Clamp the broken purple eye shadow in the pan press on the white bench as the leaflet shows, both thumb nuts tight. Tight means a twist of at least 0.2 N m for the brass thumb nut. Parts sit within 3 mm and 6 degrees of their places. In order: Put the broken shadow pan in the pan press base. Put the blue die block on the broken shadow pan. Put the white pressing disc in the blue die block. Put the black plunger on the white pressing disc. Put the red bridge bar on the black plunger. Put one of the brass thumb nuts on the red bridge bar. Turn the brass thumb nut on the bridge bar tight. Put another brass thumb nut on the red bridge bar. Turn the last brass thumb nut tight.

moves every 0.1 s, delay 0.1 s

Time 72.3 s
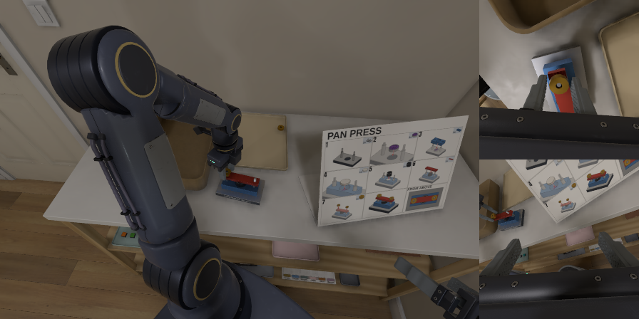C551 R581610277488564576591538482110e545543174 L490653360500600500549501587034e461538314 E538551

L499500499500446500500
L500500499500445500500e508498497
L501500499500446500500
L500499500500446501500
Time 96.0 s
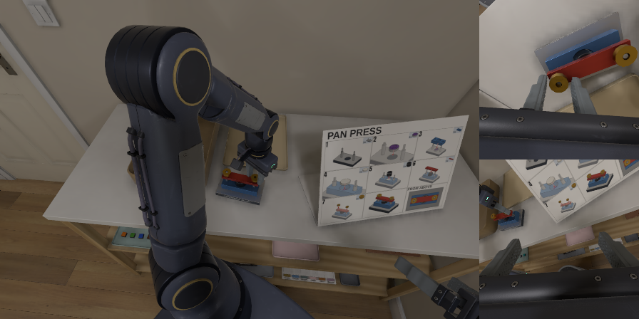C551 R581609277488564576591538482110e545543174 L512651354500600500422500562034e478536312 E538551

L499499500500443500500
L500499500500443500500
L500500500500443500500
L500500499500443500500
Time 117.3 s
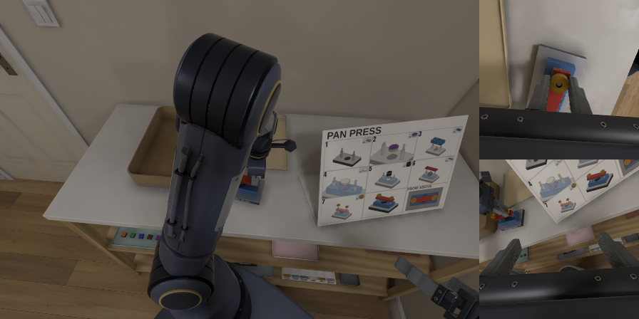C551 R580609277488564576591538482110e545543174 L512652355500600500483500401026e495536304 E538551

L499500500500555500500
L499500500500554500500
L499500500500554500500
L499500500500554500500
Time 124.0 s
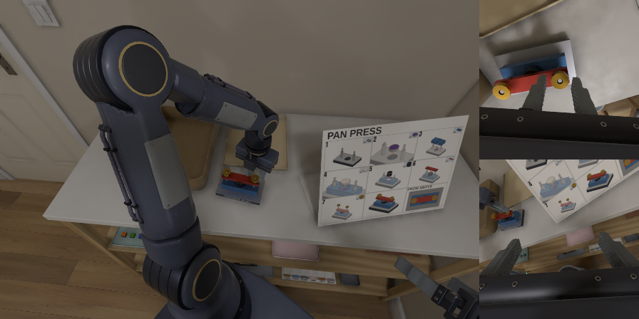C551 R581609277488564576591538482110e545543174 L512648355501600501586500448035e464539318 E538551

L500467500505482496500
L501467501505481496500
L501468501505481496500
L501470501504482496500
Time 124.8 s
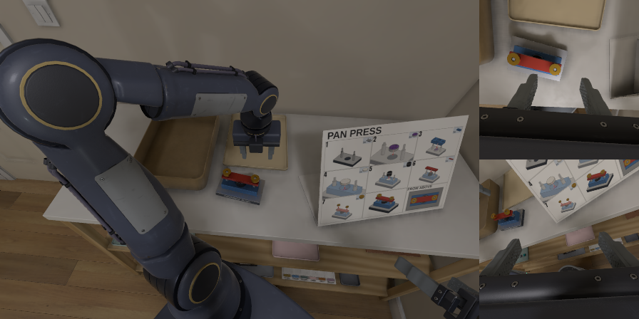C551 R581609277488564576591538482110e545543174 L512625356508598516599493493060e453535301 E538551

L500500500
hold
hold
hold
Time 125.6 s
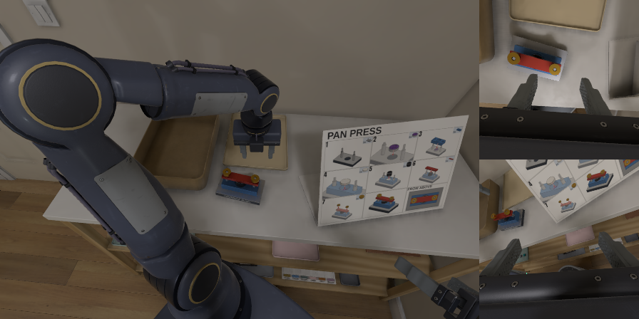C551 R581609277488564576591538482110e545543174 L512625356508598516600493493060e453535301 E538551

hold
hold
hold
hold
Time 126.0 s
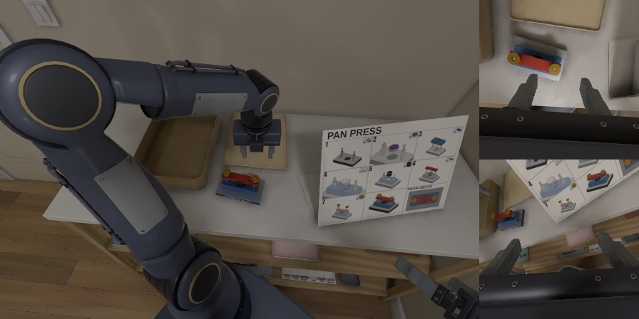C551 R581609277488564576591538482110e545543174 L512625356508598516600493493060e453535301 E538551

done
